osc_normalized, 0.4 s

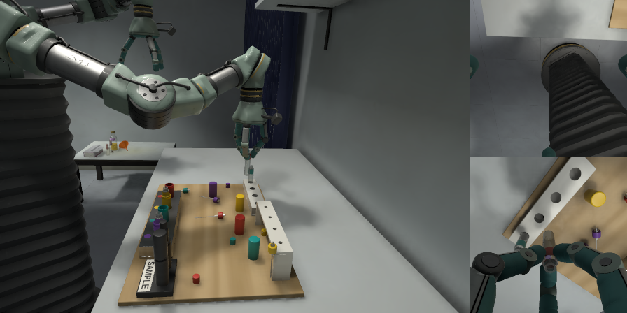R 575 -437 145, 1 0 -100, -92 38 -1, 9, tips 0 -12 146, 12 7 146, -11 6 146. L 453 -24 360, 0 0 -100, 0 -100 0, 142, tips 0 82 147, 71 -41 147, -71 -41 147. Base. Camera 76 -1011 400, 58 74 -33, 79 -61 4

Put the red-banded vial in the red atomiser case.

[-0.554, 0.182, 0.005, 0.011, 0.006, -0.025, 1.00, 0.000, 0.000, 0.000, 0.000, 0.000, 0.000, 0.000, 0.000, 0.000, -0.004, -0.004, 0.001, 0.000, 0.000, 0.000, -1.00, 0.000, 0.000, 0.000, 0.000, 0.000, 0.000, 0.000, 0.000, 0.000, 0.000, 0.000, 0.000]
